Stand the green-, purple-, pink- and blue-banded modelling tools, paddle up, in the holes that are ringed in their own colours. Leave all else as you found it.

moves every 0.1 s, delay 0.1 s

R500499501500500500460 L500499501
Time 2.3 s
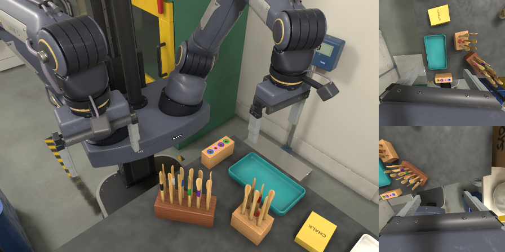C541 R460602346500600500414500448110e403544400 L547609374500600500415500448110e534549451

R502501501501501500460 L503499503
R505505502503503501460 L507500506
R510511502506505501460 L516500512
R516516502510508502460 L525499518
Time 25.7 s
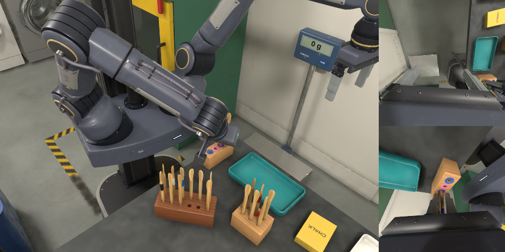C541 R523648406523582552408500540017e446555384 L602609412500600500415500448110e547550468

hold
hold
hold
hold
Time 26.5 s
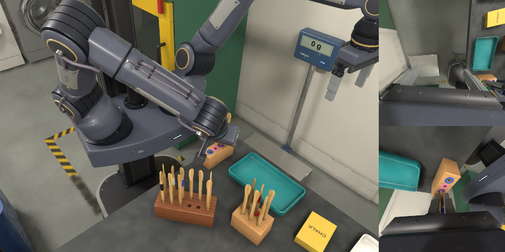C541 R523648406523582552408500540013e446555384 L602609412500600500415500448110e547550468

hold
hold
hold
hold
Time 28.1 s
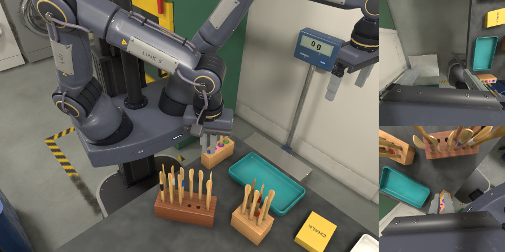C541 R511636383504600498402504520011e439545400 L602609412500600500415500448110e547550468

R493496468466489506500
R501502470468490504500
R508507474472491502500e522504516
R510509480478493501500
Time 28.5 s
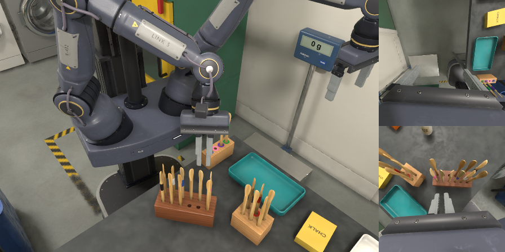C541 R508635369498588453400501505011e443543409 L602609412500600500415500448110e547550468

R506512487487496500500
R501513494495498500500
R499509498
hold
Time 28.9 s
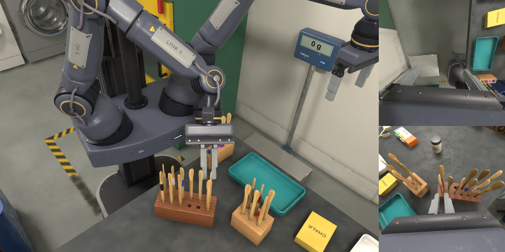C541 R511639363501577436400500498011e450545413 L602609412500600500415500448110e547550468

hold
hold
R499502499500503500500
R499505498500505500500
R499508495500504500500
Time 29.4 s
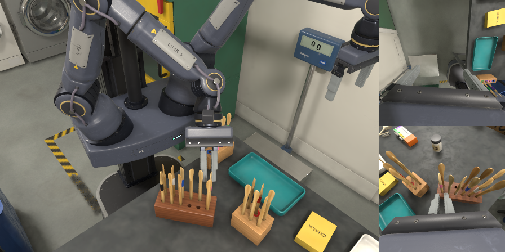C541 R511640363501577436400500499011e451546413 L602609412500600500415500448110e547550468

R499509493
R498511490
R498513489
R498513489
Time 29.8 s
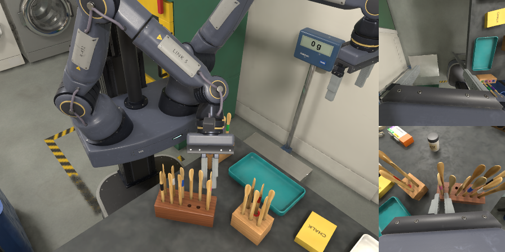C541 R512644360498577436400500502011e455548412 L602609412500600500415500448110e547550468

R499510491
R499506495
hold
hold
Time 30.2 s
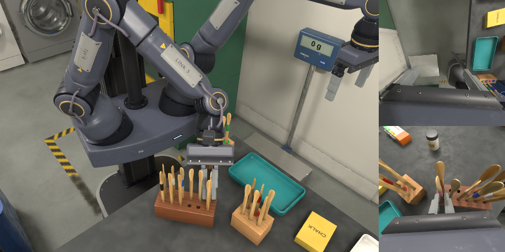C541 R511649356498577436400500502011e458550410 L602609412500600500415500448110e547550468

R498499501500500500489
hold
hold
R499499500
hold
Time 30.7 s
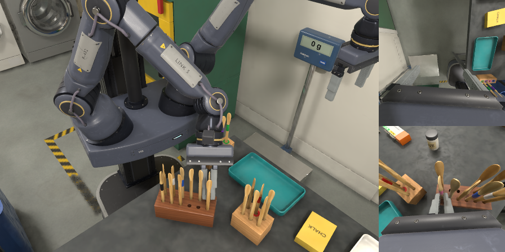C541 R511649356498577436400500502007e458550410 L602609412500600500415500448110e547550468

hold
R499498500
R499493500
R499487501
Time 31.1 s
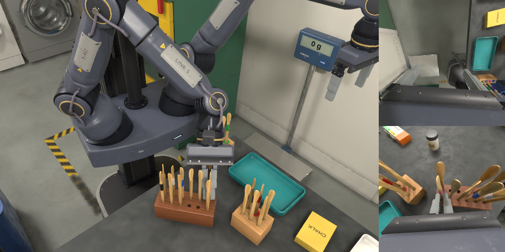C541 R511649356498577436400500502007e458550410 L602609412500600500415500448110e547550468

R499478501
R499472500
R499474500
R499482500
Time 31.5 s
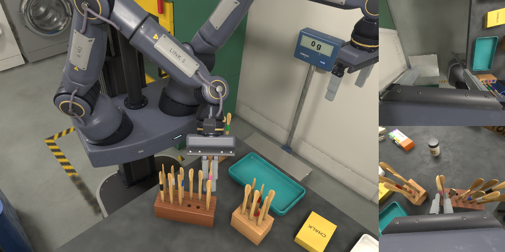C541 R511639356498577436400500502007e453547410 L602609412500600500415500448110e547550468

R499491500
hold
hold
hold
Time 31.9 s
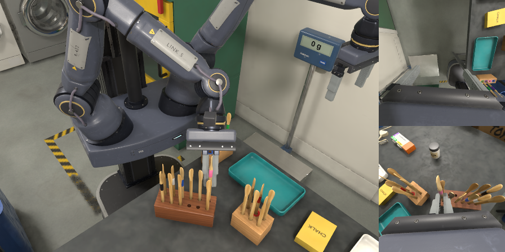C541 R511636356498577436400500502007e450546410 L602609412500600500415500448110e547550468

hold
hold
R499499504500497500500
R500498507500493500500
R502497513500487499500
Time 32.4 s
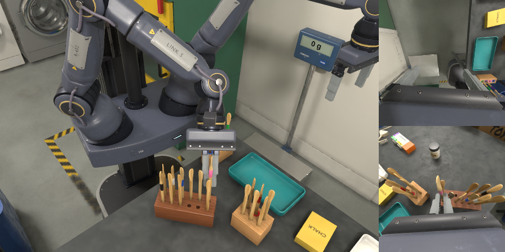C541 R511636357499577436400499501007e450546410 L602609412500600500415500448110e547550468

R504497518500481499500
R505497525500475500500
R505497530500470500500
R505496533500467500500
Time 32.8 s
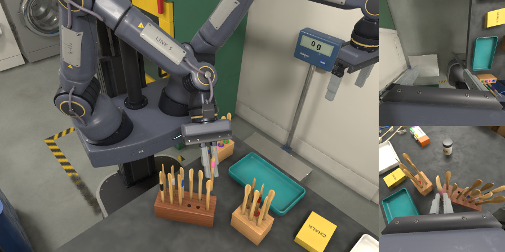C541 R513635364516577438403500476007e443543411 L602609412500600500415500448110e547550468

R505496534500466500500
R506496535500465500500
R505496536500465500500
R505496537500465500500
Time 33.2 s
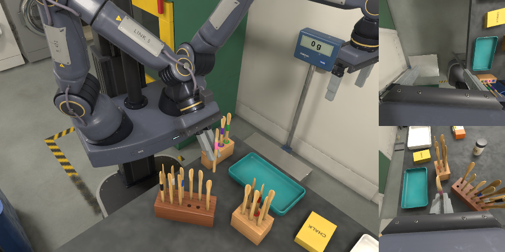C541 R516634377543576452425500433007e430540411 L602609412500600500415500448110e547550468

R504496536500466500500
R504496536500466500500
R503497535501467500500
R502500530501472501500
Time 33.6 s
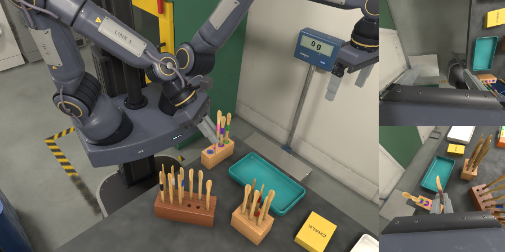C541 R518632392560576477466499406007e420540407 L602609412500600500415500448110e547550468

R501505523500479500500
R500510515500487500500
R499513506
R499508501
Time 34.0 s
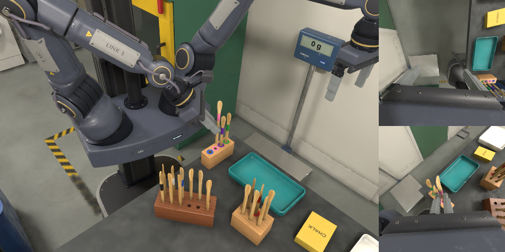C541 R519634402564577497496499400007e419543399 L602609412500600500415500448110e547550468

hold
hold
R498500500
R498502499
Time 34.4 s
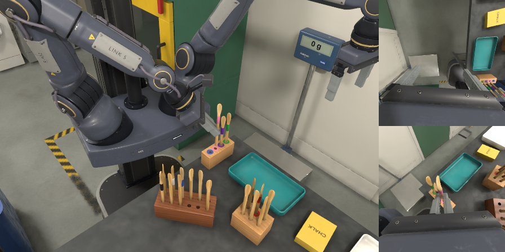C541 R519636402564577498497500400007e420543399 L602609412500600500415500448110e547550468

R498504498
R498504498
R498502500
R498501501
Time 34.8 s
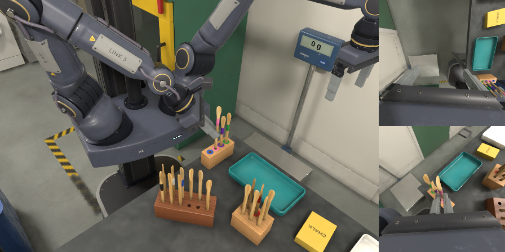C541 R519638401564577498497500400007e421543399 L602609412500600500415500448110e547550468

R499503501
R499504500
R499505500
R499504500
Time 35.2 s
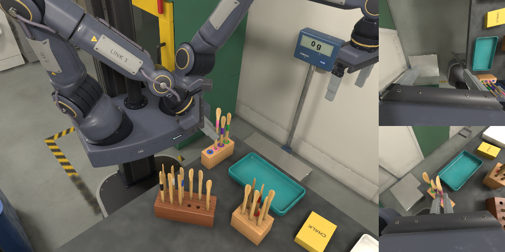C541 R519639402564577498497500400007e422543399 L602609412500600500415500448110e547550468

hold
hold
hold
R499503501
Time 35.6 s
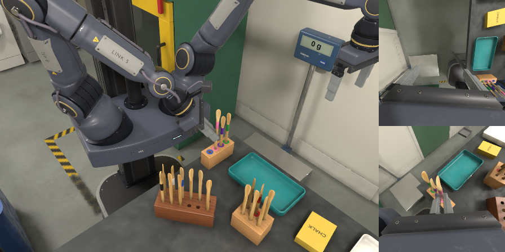C541 R519640402564577498497500400007e423543399 L602609412500600500415500448110e547550468

R499508501
R499514501
R499516500
R499515501
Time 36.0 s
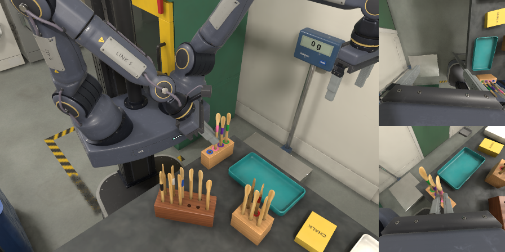C541 R519645402564577498497500400007e427542402 L602609412500600500415500448110e547550468

R499511500500500500510
R499506500500500500506
hold
hold
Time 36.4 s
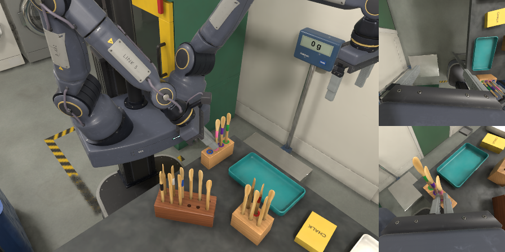C541 R519649402564577498497500400012e433542406 L602609412500600500415500448110e547550468

hold
hold
hold
hold
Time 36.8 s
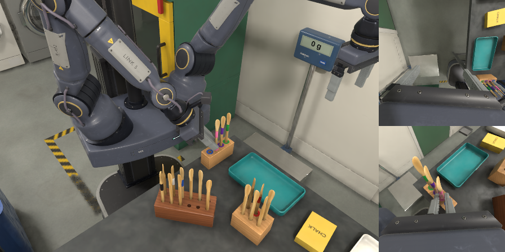C541 R519649402564577498497500400013e433542406 L602609412500600500415500448110e547550468

hold
hold
hold
hold
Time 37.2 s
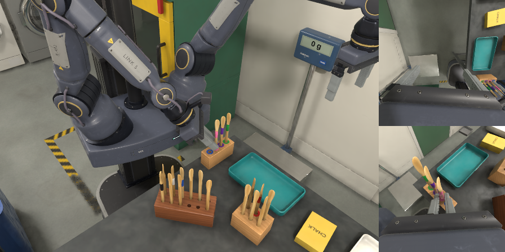C541 R519649402564577498497500400013e433542406 L602609412500600500415500448110e547550468

hold
hold
hold
R494494501
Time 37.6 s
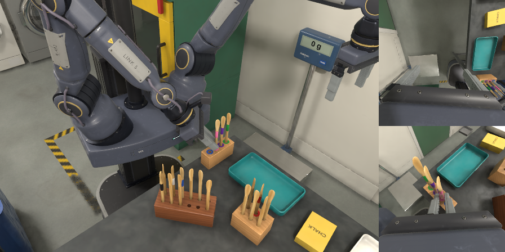C541 R519649402564577498497500400013e433542406 L602609412500600500415500448110e547550468

R489488500499501500503
R483481499499503500500
R480479497500506500500
R484485492501512500500e476496510
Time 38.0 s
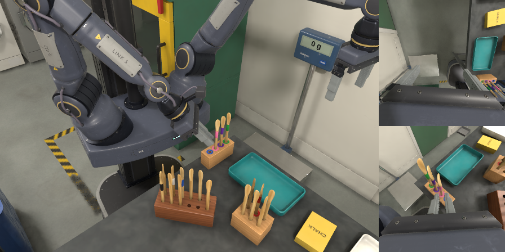C541 R514643401564577496494499400013e425541405 L602609412500600500415500448110e547550468

R490494489500517500495e496494523
R494498488500520500500e506494527
R493497483500525500500
R490496478500531499500
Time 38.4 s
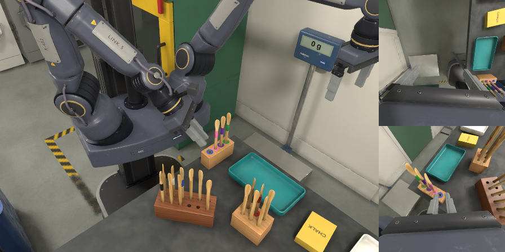C541 R510641396561577481471500404016e420539412 L602609412500600500415500448110e547550468

R489495475500535499500
R488496475500537499500
R487497475500538500500
R487497475499537500500
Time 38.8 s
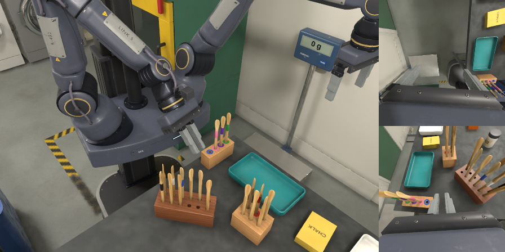C541 R506639386545577454428500430011e424538420 L602609412500600500415500448110e547550468

R488496475500536500500
R488496474500537500500
R488497475500536500500
R487497476500536500500
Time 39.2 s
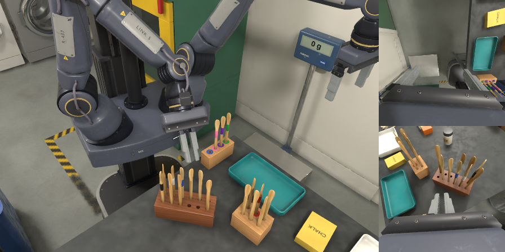C541 R501638376516577438403500475011e434539423 L602609412500600500415500448110e547550468

R488498478500533500500
R490500481499529500500
R493505487499519500500
R495510491500509500500
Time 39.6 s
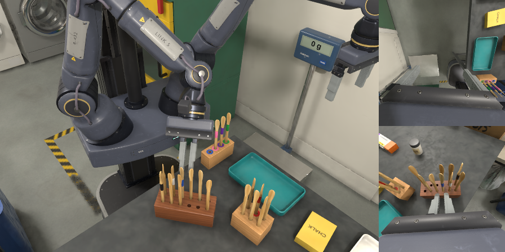C541 R497638367487576437402500519011e446542424 L602609412500600500415500448110e547550468

R497510496
hold
hold
R499500499
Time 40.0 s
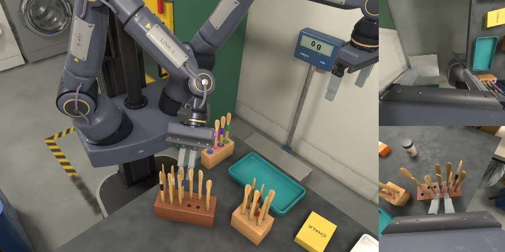C541 R496641365485577438403500523011e450544424 L602609412500600500415500448110e547550468

R498504496
R497509493
R497512490
R496514488
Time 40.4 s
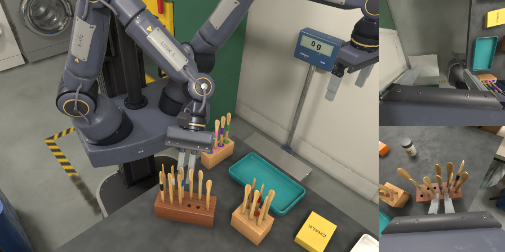C541 R496643363485577438403500523011e452544423 L602609412500600500415500448110e547550468

R496513489
R496511490
R498506495
hold
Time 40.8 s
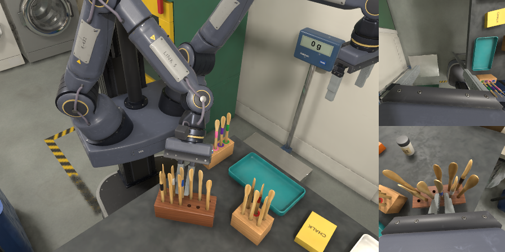C541 R495649359485577438403500523011e456546421 L602609412500600500415500448110e547550468

hold
R498499500500500500489
hold
hold
R499499501
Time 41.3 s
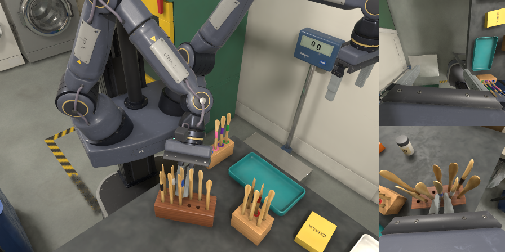C541 R495649359485577438403499523007e456547421 L602609412500600500415500448110e547550468

R499498501
R499493501
R499487500
R499478500
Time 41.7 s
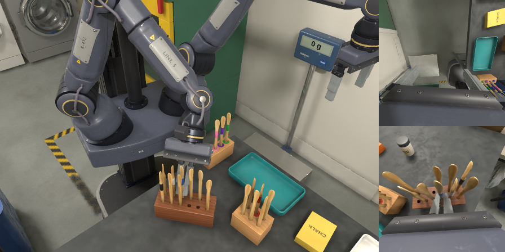C541 R495647359485577438403499523007e455546421 L602609412500600500415500448110e547550468

R499472500
R499475500
R499482500
R499490501
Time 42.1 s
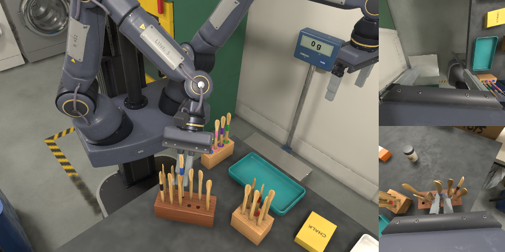C541 R495638359485577438403499523007e449543421 L602609412500600500415500448110e547550468

hold
hold
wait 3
R498500499
hold
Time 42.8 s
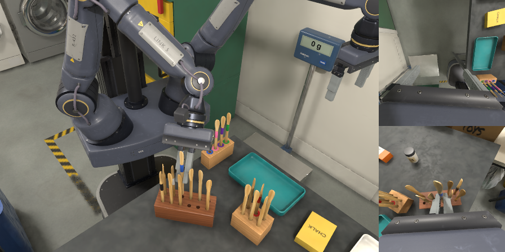C541 R495636359485577438403499523007e447543421 L602609412500600500415500448110e547550468

hold
hold
R499498505500498499500
R499496511500495499500
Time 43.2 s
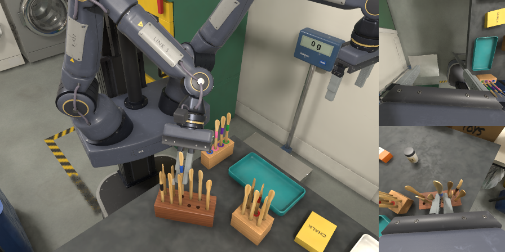C541 R495636359485577438403499523007e447543421 L602609412500600500415500448110e547550468

R500494518499490500500
R502493522499484500500
R506493523500476500500
R510494520501470500500
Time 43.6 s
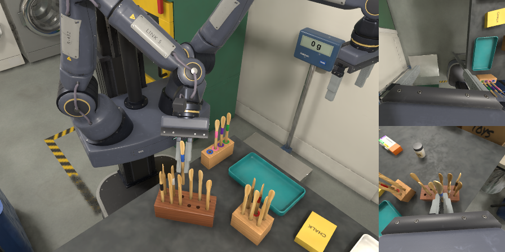C541 R496634366497576435400500505007e441541423 L602609412500600500415500448110e547550468

R513496515500468500500
R515498511500467500500
R516498510500466500500
R516498510500465500500
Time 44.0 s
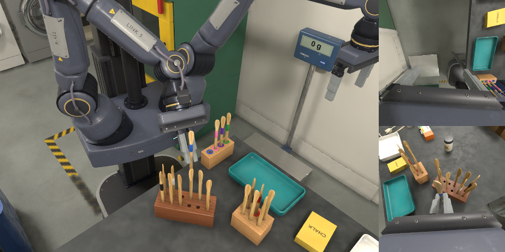C541 R502633372525576441408500460007e429538420 L602609412500600500415500448110e547550468

R515497511500465500500
R514498511500466500500
R513498511500467500500
R512499511500469500500
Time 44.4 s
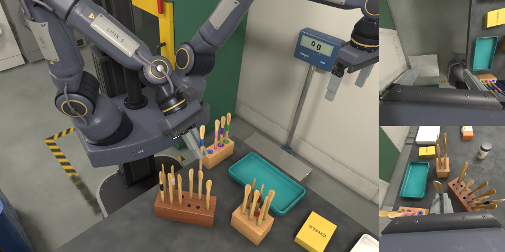C541 R509632376550577460438499421007e420539414 L602609412500600500415500448110e547550468

R511498512500471500500
R509498512500473500500
R507498514500473500500
R505499519500472500500
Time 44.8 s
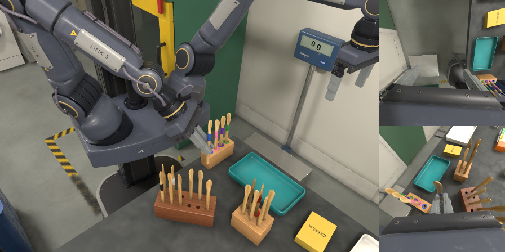C541 R513631381562577483474499403007e414541404 L602609412500600500415500448110e547550468

R504500524500470500500
R503500528500468500500
R502500530500467500500
R501502528500470499500
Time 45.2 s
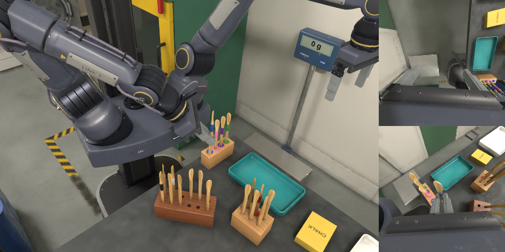C541 R515632391563577510516500401007e410546391 L602609412500600500415500448110e547550468

R501505524500475499500
R500510515500484500500
R499513507
R499510502
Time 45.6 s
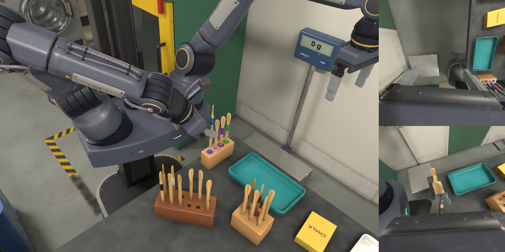C541 R516634399558577528544500410007e412553379 L602609412500600500415500448110e547550468

R499505501
hold
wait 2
R499500500
R499502500
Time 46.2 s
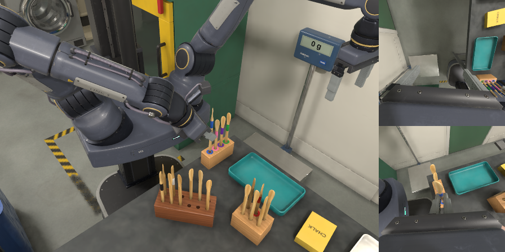C541 R515637399558577528544500410007e413554378 L602609412500600500415500448110e547550468

R499504501
R499506501
R499506501
R499505501
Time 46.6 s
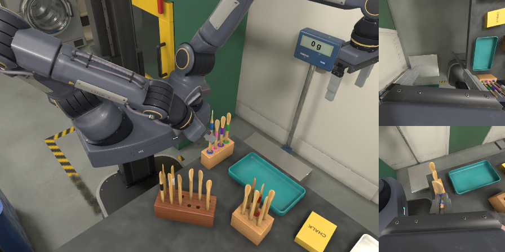C541 R515639399558577528544500410007e414555377 L602609412500600500415500448110e547550468

R499503501
hold
hold
R499504500
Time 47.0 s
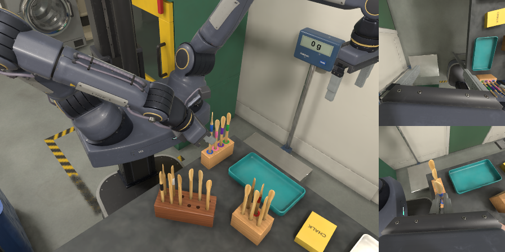C541 R515640399558577528544499410007e414555377 L602609412500600500415500448110e547550468

R499509500
R499514501
R499516501
R499515500
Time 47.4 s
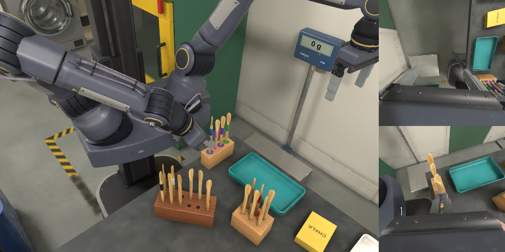C541 R515644399558577528544500410007e416556375 L602609412500600500415500448110e547550468

R499511500500500500510
R499506501500500500506
hold
hold
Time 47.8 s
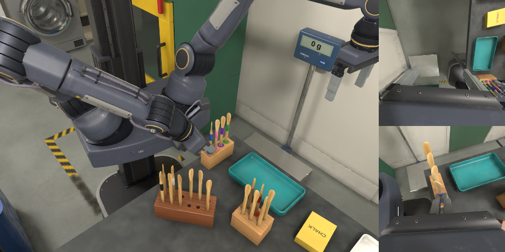C541 R515649399558577528544500410007e418558373 L602609412500600500415500448110e547550468

R499499500
hold
hold
hold
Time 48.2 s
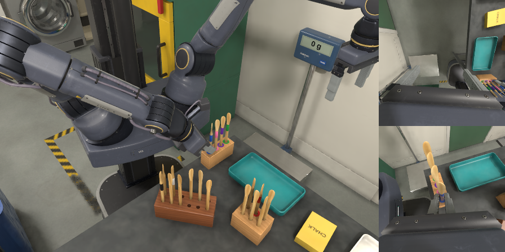C541 R515649399557577528544500410013e418558373 L602609412500600500415500448110e547550468

hold
hold
hold
R496495499
